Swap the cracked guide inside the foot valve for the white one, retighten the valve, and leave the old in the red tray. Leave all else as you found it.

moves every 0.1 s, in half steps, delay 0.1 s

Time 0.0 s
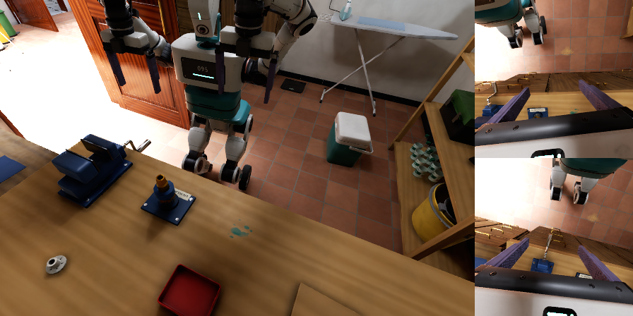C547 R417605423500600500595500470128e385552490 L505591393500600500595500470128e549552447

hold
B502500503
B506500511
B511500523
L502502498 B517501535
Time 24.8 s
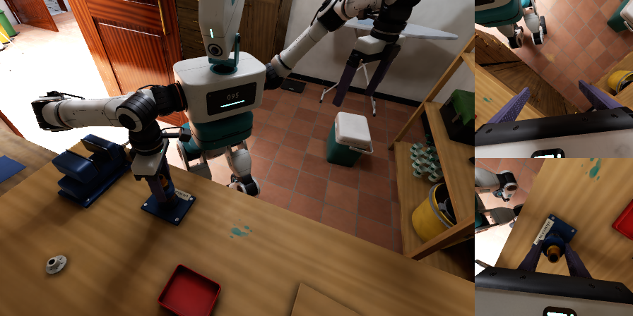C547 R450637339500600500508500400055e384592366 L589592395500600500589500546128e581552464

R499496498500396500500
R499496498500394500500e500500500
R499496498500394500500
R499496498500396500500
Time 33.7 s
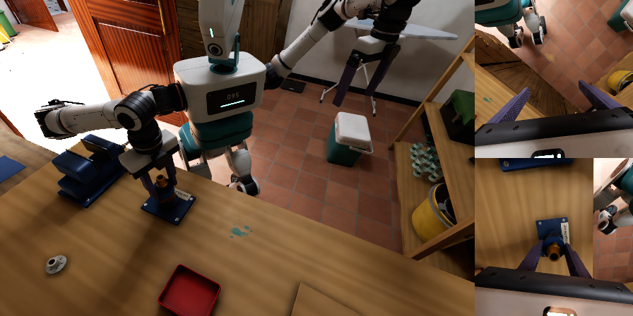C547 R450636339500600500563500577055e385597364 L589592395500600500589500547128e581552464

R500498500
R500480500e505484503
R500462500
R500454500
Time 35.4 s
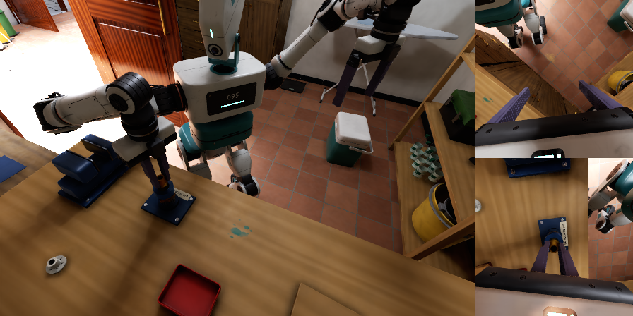C547 R450626339500600500564500577024e387592364 L589592395500600500589500547128e581552464

hold
R500490500
R500478500
R500464500e506470509
R502454499e510454514
R514450496498502501500e521452509
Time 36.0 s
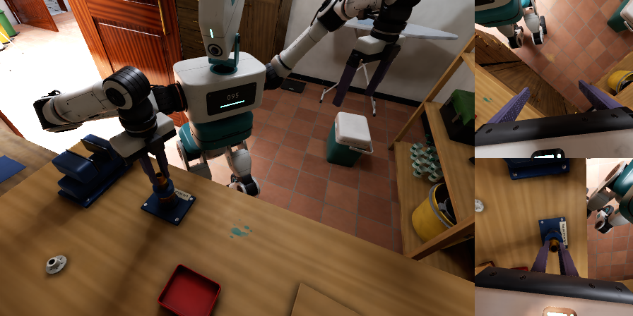C547 R450622339500600500563500577024e388589364 L589592395500600500589500547128e581552464

R530456490498506501500e535454501
R557474481500520500500e553458490
R580494473500530500500e568462482
R587516471500536500500
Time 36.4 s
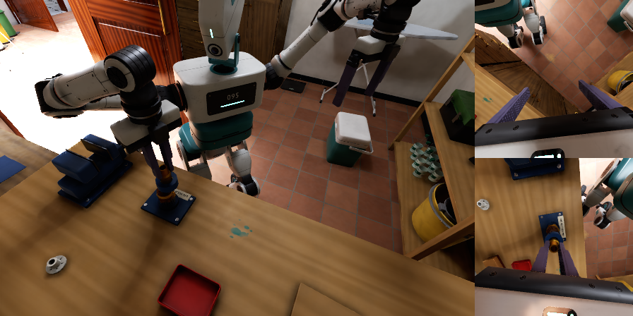C547 R457614336500600500569500573024e395579365 L589592395500600500589500547128e581552464

R583532472498538501500
R562556477498538499500
R540576485499536498500
R519590493499536498500e494524487
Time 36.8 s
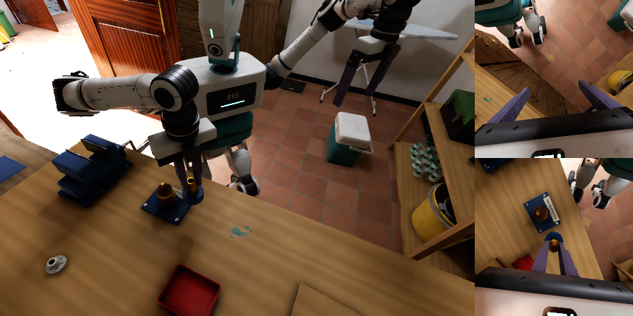C547 R474621330499600500586501551024e409576360 L589592395500600500589500547128e581552464

R506592498499536498500e485524491
R501576502499524498500e486522493
R498556501
R498538501502502499500
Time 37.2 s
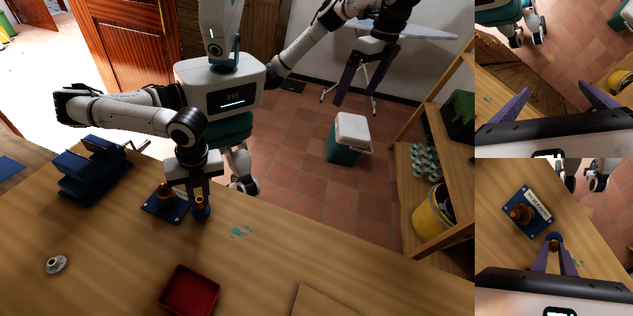C547 R476639330500600499596500529024e407581357 L589592395500600500589500547128e581552464

R500528500502500499523
R500516500500500500500
hold
hold
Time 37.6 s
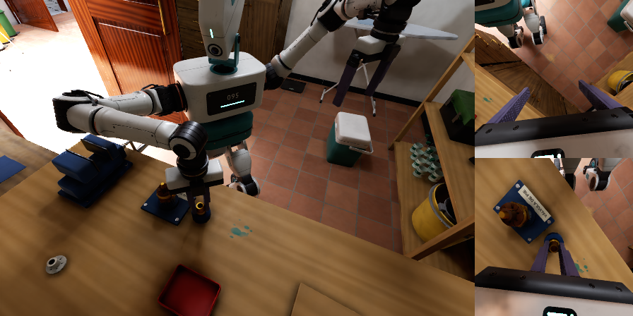C547 R476646329500600500596500528036e406584356 L589592395500600500589500547128e581552464

hold
hold
R500480500496506499494
R499456498491516498500
R498432499487524497500
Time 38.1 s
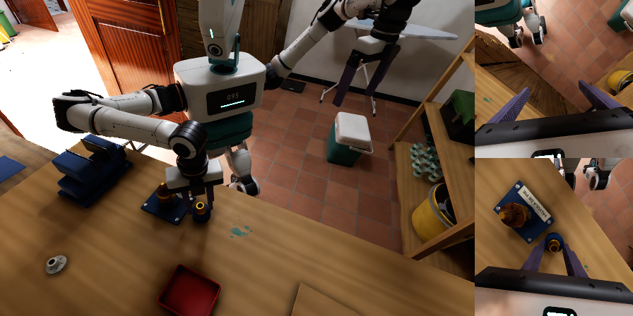C547 R476645329500600499596500527047e406583357 L589592395500600500589500547128e581552464

R491416498483530498500e493460527
R472418505481534499500
R453430517479536499500
R430456525480536501500
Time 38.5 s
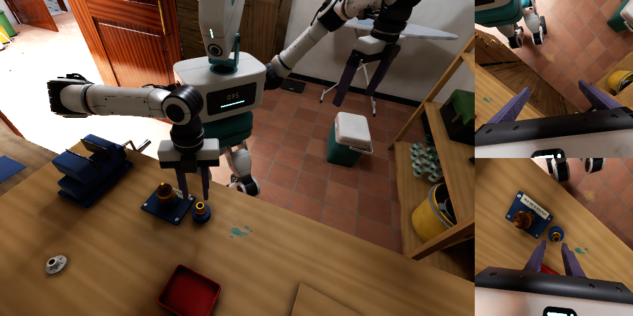C547 R473628330501599487600500505041e403576362 L589592395500600500589500547128e581552464

R417480530480534503500
R417502530482534503500
R426518526483534505500e449518528
R450538515481534507500
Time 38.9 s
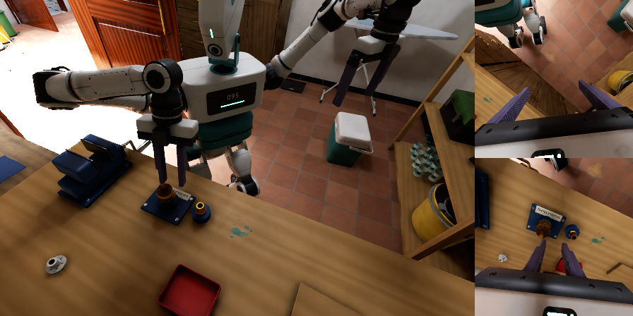C547 R457623336494596472598499479041e390578369 L589592395500600500589500547128e581552464

R475550507484534508500
R490544501488528507500
R496530499491520505473
R498516499
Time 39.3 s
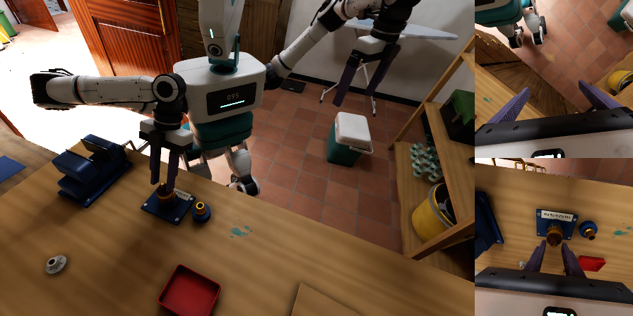C547 R450631338482591463590500456041e388579371 L589592395500600500589500547128e581552464

R500506500498502501500
R500500500500500500500
hold
hold
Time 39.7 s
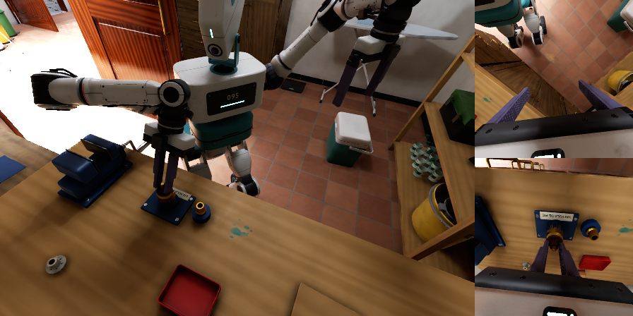C547 R449633338479590461588500452020e389579370 L589592395500600500589500547128e581552464

hold
R502500499500500500493
R500500500500500500504
R500500500
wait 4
R500492500
R500482500
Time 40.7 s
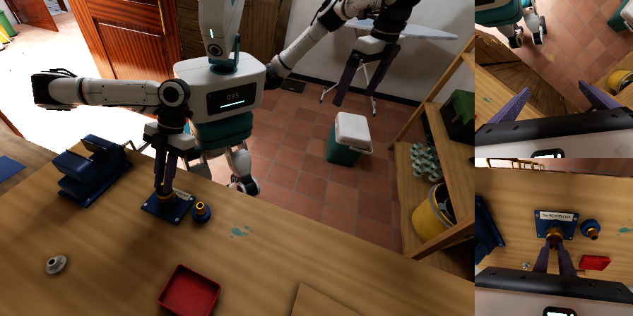C547 R449633338479590461588500452020e389579370 L589592395500600500589500547128e581552464

R500472500
R500466500
R500460500e505482509
R501458498e507478511
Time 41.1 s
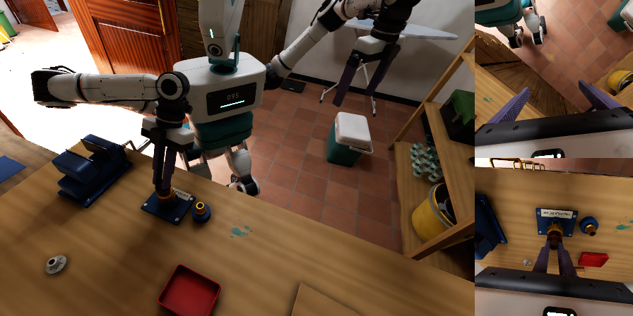C547 R449628338479590462588500452020e389577371 L589592395500600500589500547128e581552464

R507460486
R516468467
R530488440500498500500
R540508419498496501500
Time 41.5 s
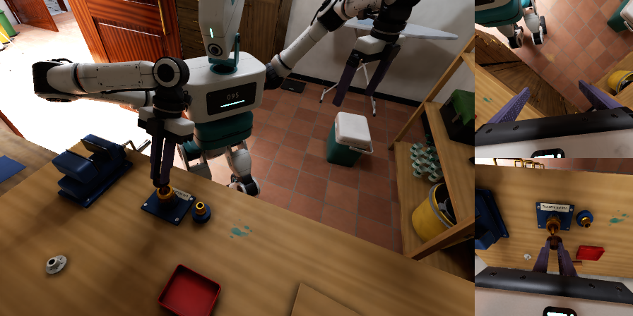C547 R451619334479590462588500452020e392573371 L589592395500600500589500547128e581552464

R546522407498496501500e552496470
R548524407498496501500e556496471
R548524407498496499500e558502470
R548524407498496499500e560508469
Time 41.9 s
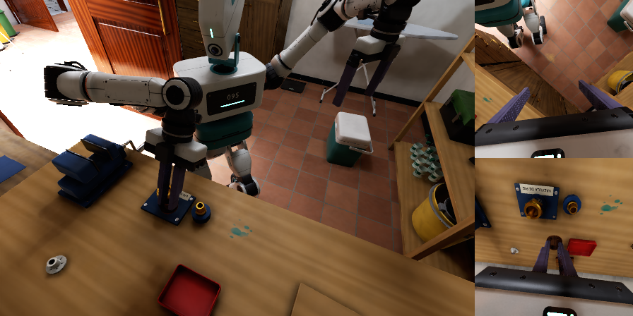C547 R460623316479590462589501454020e403572365 L589592395500600500589500547128e581552464

R547524405498496499500e564512468
R548526407498496501500e568516469
R546532409498496501500e569522471
R541538414498496499500e566526474
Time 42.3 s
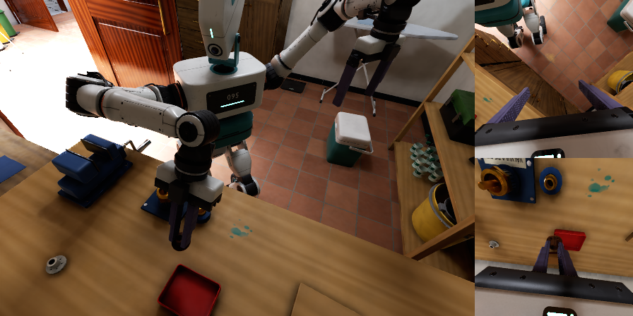C547 R470628296480590462590501456020e418574358 L589591395500600500589500546128e581552464

R529542438498496499500
R517542464
R509526485
hold
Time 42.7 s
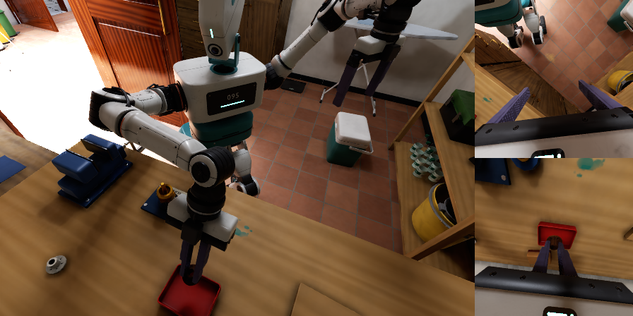C547 R477636282481590461591501458020e429580353 L589592395500600500589500547128e581552464

R500500500
hold
R499502498
R495510489
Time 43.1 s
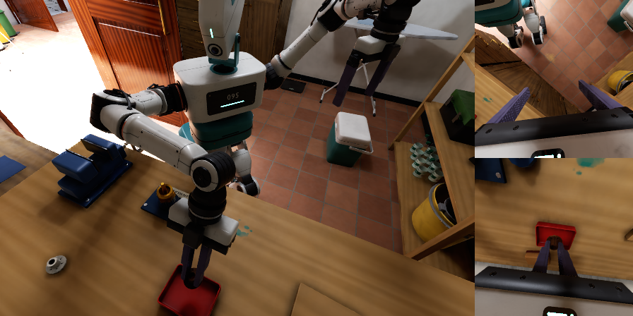C547 R477638282482590460591500459020e429580353 L589592395500600500589500547128e581552464

R490522480
R490540480
R493552483
R497546490
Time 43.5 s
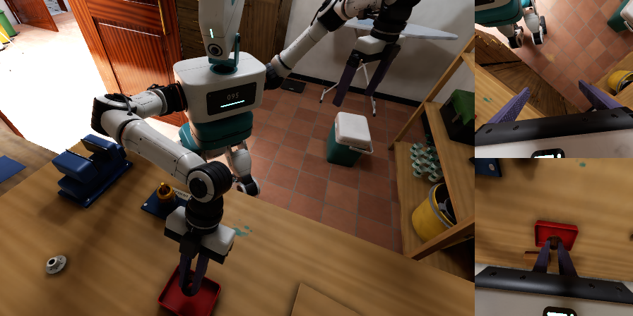C547 R476642278482590461591500458020e429583352 L589592395500600500589500547128e581552464

R499532498500498500520
R499514502
R498504501
hold
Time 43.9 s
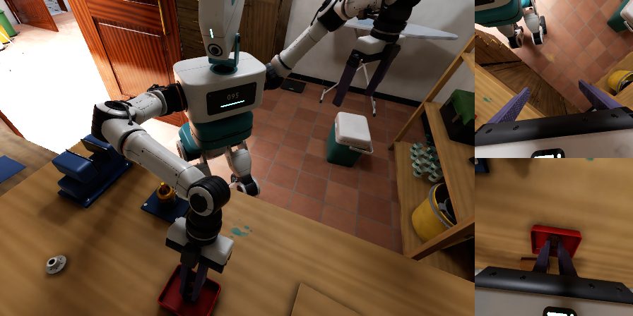C547 R475650277482590460591500459020e428586350 L589592395500600500589500547128e581552464

hold
hold
hold
hold
R502480499499500498506
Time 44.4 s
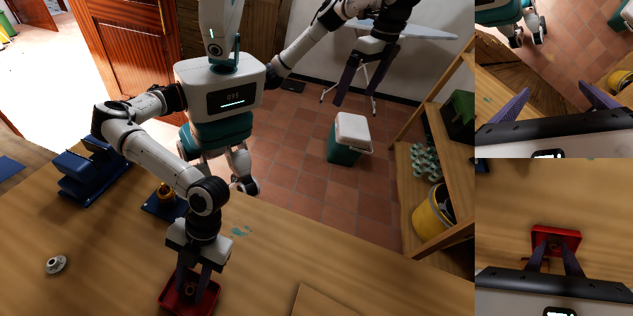C547 R475650277482590460591500459040e428586350 L589592395500600500589500547128e581552464

R498458501501500498500
R485442504504500499500
R467442509504500499500
R439462512504500499500
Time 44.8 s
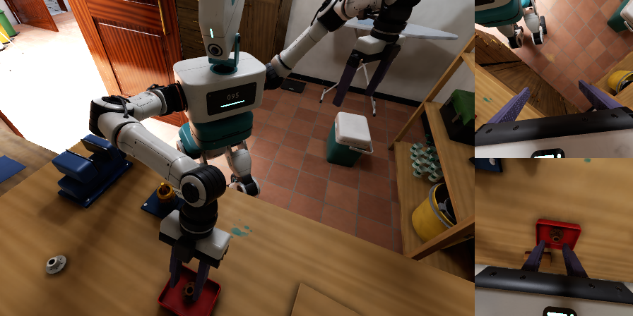C547 R473640278483591462591500459046e428583351 L589592395500600500589500547128e581552464

R417484516506500498500
R405498517506502498500
R401504518506502498500e413508523
R400504520506500498500e416510527
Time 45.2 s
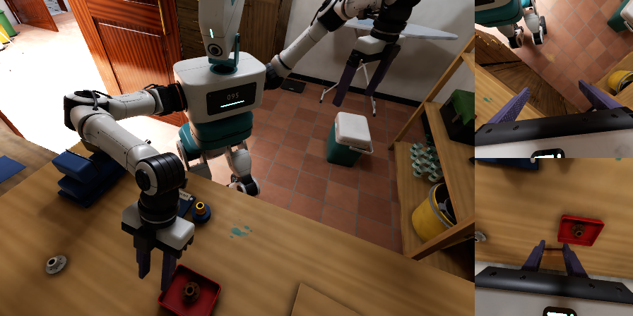C547 R455637281484592465591500459046e413582355 L589592395500600500589500547128e581552464

R402504520506500498500e419516530
R401504518506500498500
R401504518506500498500
R401504518
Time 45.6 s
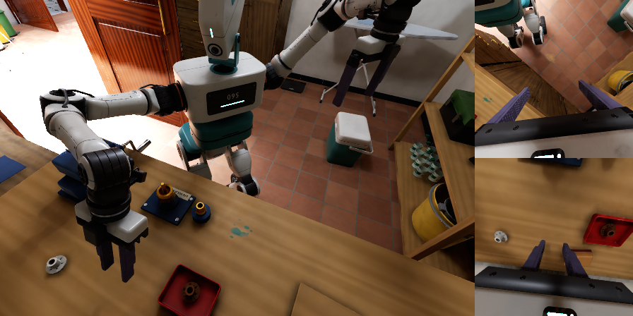C547 R433638285486594468591500459046e395586361 L589592395500600500589500547128e581552464

R404504519504502499500
R402502520506502498500
R401502518506500498500
R401504518506500498500
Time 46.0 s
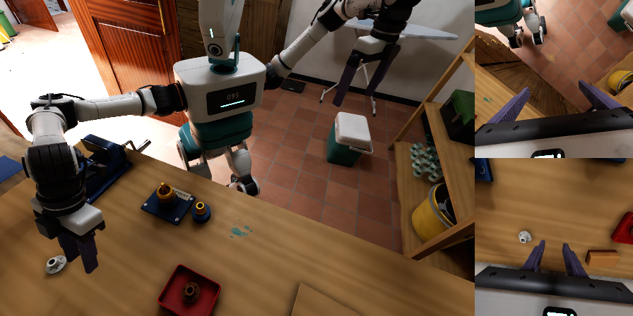C547 R412638290488595471591499459046e381594368 L589592395500600500589500547128e581552464

R408504518506500498500
R425502514
R445500511
R472500505502502501500
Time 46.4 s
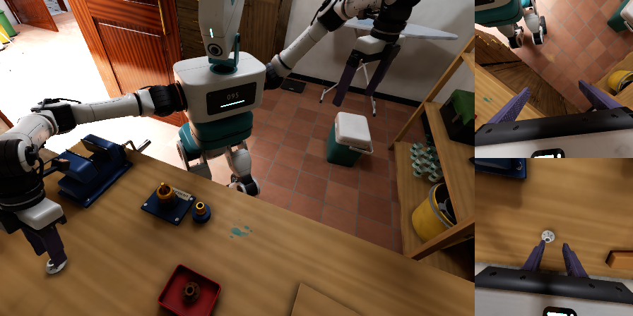C547 R394639293489596474591499459046e373601374 L589592395500600500589500547128e581552464

hold
hold
R500500500
hold
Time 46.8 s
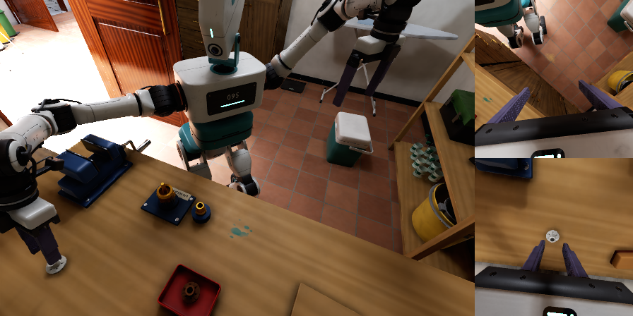C547 R392639294489596475591500459046e372602375 L589592395500600500589500547128e581552464

hold
R498516499
R494532500
R491544496
R492548494
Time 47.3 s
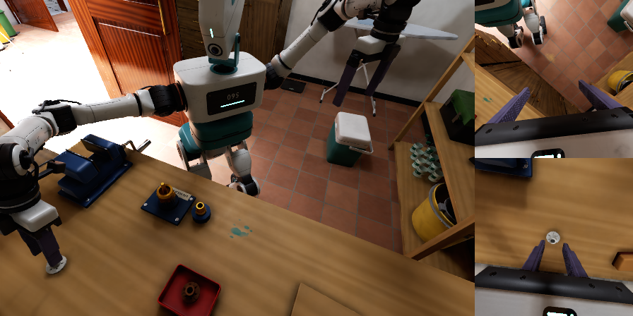C547 R391642294489596475591500459046e372604375 L589592395500600500589500547128e581552464

R494540493
R497526495
hold
R500502500
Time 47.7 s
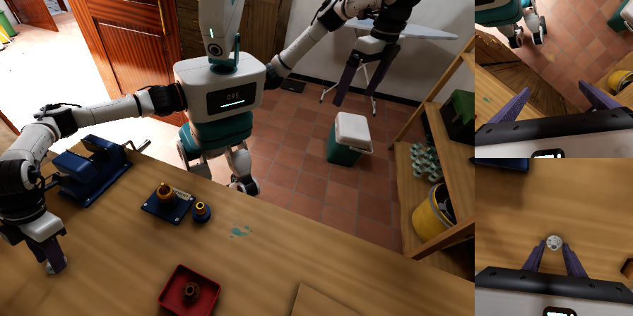C547 R390651292489596475591500458046e370607376 L589592395500600500589500547128e581552464

hold
R500500500500500500468
hold
hold
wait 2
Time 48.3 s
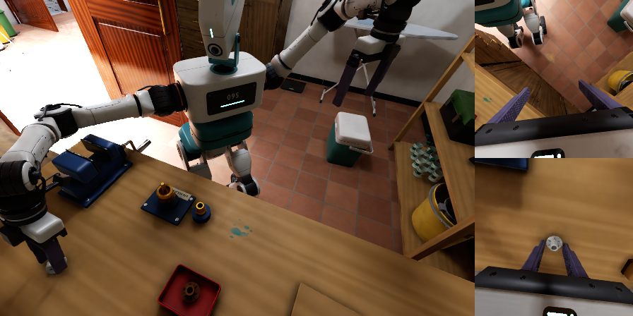C547 R390651292489596475591500459045e370607376 L589592395500600500589500547128e581552464

hold
hold
hold
R500500500500500500493
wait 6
R500476500500494500500
R504452501500488500500
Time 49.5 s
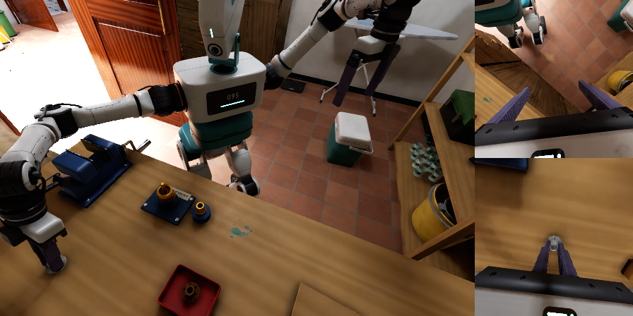C547 R390651292489596475591500459020e370607376 L589592395500600500589500547128e581552464

R517428510500480500500
R531418523500476500500
R552424538500474500500
R568442552500474500500
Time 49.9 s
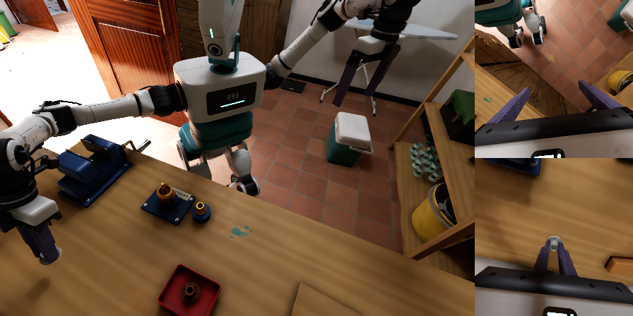C547 R393637295492596474596500471020e371604375 L589592395500600500589500547128e581552464

R578460558500474500500
R581472561502476499500e499490504
R583478565502474499500e501484504
R586480566502474499500
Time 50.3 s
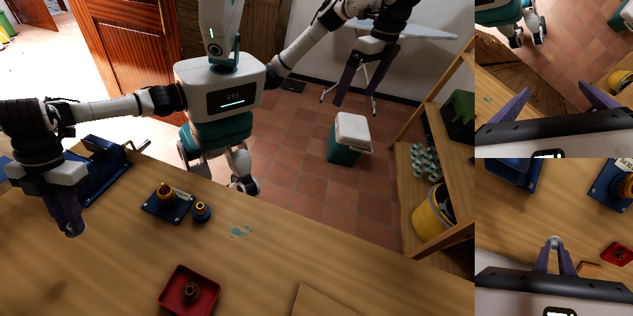C547 R409627307497596472600500490020e371602376 L589592395500600500589500547128e581552464

R586480566502474499500
R585482564501474498500
R585482564501474498500
R586484566504474499500e517466493
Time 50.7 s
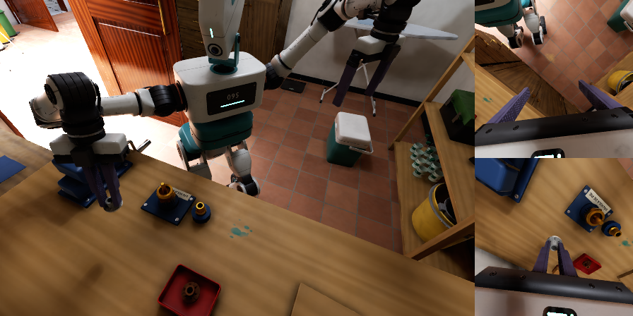C547 R427622321502596471600501510020e373598376 L589592395500600500589500547128e581552464

R586490566504474499500e519462495
R581498561501474498500e519468495
R560512546501480498500
R538522527501486498500
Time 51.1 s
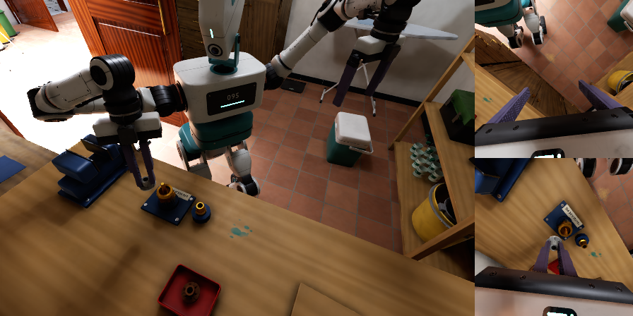C547 R445620334507596473596501529020e377590374 L589592395500600500589500547128e581552464

R518518512501492498500
hold
hold
R502500499
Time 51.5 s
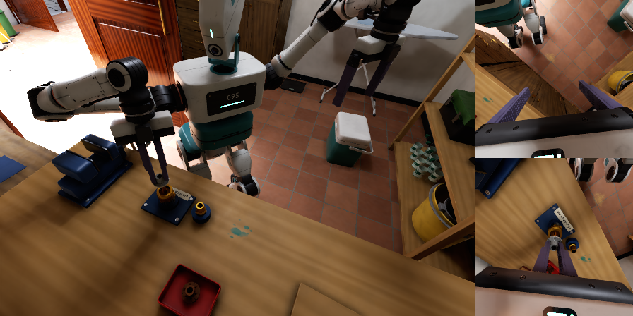C547 R450623338510596474594500535020e377590374 L589592395500600500589500547128e581552464

hold
R500504500
R500506500
R500510500
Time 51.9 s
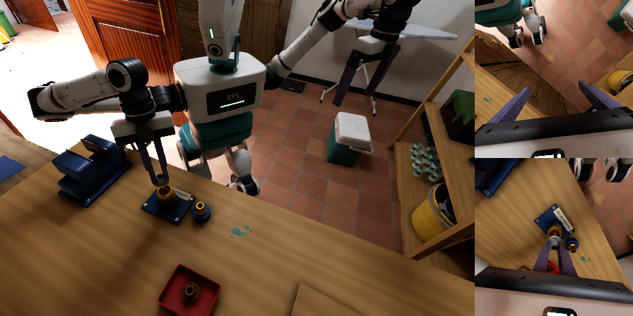C547 R450623338510596474594500535020e378590373 L589592395500600500589500547128e581552464

R500516500
R500520500
R500520500
R500520500
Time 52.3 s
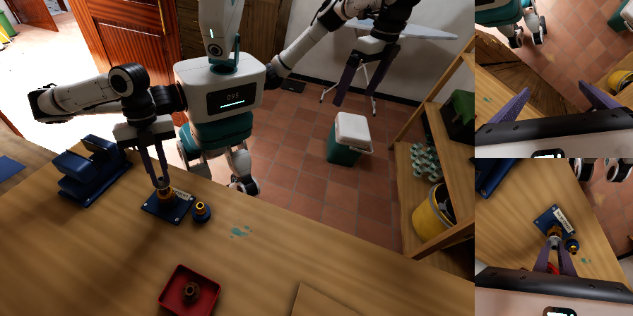C547 R450627338510596474594500535020e377592373 L589592395500600500589500547128e581552464

R500522500
R500520500
R500518500
R500514500
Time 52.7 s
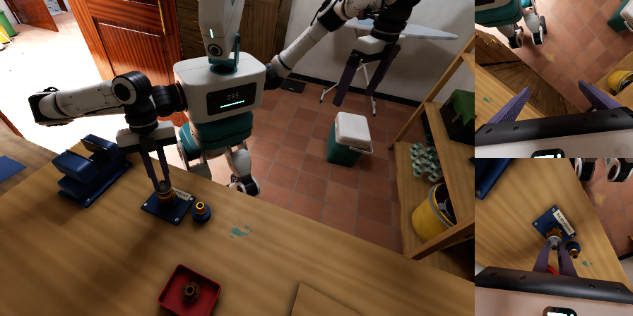C547 R450631338510596474594500535020e376594373 L589592395500600500589500547128e581552464

R500512500
hold
hold
hold
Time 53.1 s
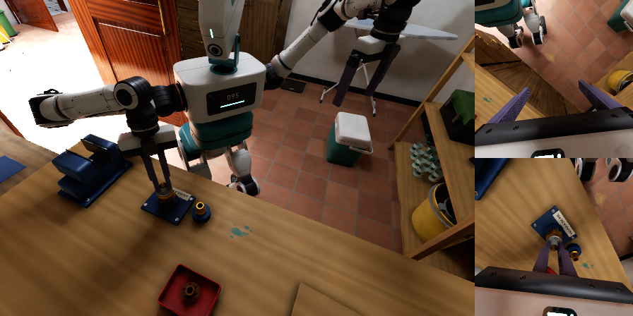C547 R450634338510596474594500535020e375596373 L589592395500600500589500547128e581552464

R500502500
R500504500501500502520
hold
R500500500500500500500
hold
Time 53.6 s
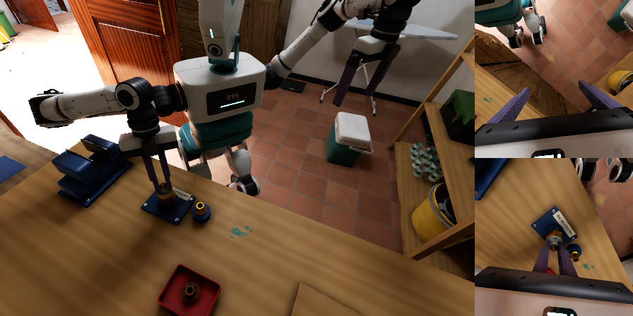C547 R450634338509596474594500535020e376595373 L589592395500600500589500547128e581552464

hold
hold
hold
hold
R500490500
